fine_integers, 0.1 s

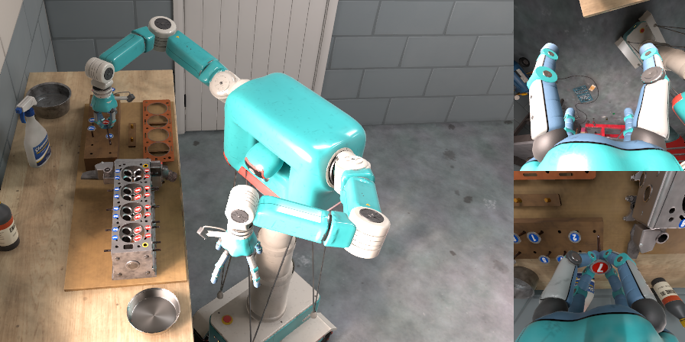R 372 -507 211, 0 1 -100, 98 20 1, 5, tips 0 -8 123, 6 0 123, 0 10 122, -8 0 123. L 460 277 311, 0 0 -100, 0 -100 0, 126, tips 0 73 123, 73 0 123, 0 -73 123, -73 0 123. Base. Camera 1070 910 1441, -52 -52 -68, -75 66 8
37175,-50656,21097,-19819,-24304,-192,464,0,-810,12261,648,0,12340,0,995,12248,-832,0,12327,45952,27741,31136,31411,17,-26,12610,0,7273,12312,7279,0,12308,0,-7278,12309,-7280,0,12308,0,0,0

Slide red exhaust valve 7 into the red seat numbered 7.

38311,-46928,24129,-19474,-23877,-335,0,0,799,11202,-1692,0,10548,0,-1192,10758,1517,0,10633,45993,27752,31114,31408,16,-18,12610,0,7273,12311,7279,0,12308,0,-7278,12309,-7281,0,12307,14,-1,3
